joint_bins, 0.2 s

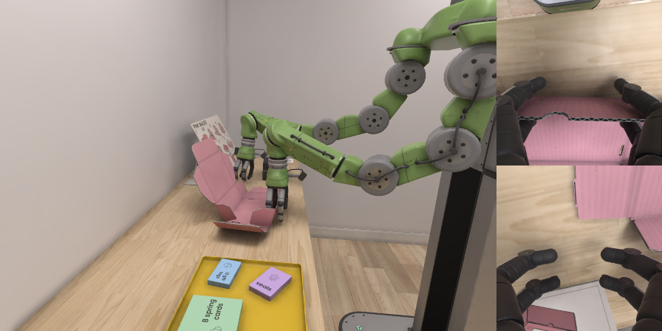R joints 11 30 29 42 149 117 51, 658 -273 27, 12 12 -98, 17 98 14, 47, tips 18 -31 131, 18 32 131, -18 32 131, -18 -31 130. L joints -23 7 40 66 118 150 43, 502 21 23, -3 1 -100, 14 99 0, 83, tips 19 50 147, 18 -48 147, -18 -50 147, -18 49 147. Torso joints 666. Base. Camera 500 915 418, 11 -96 -26, -99 -12 1

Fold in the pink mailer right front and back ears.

128 138 120 121 131 122 131 95 128 128 128 128 128 128 128 128 128 128 128 128 128 129 127 126 128 127 122 170 128 128 128 128 128 128 128 128 128 128 128 128 128 128 128 128
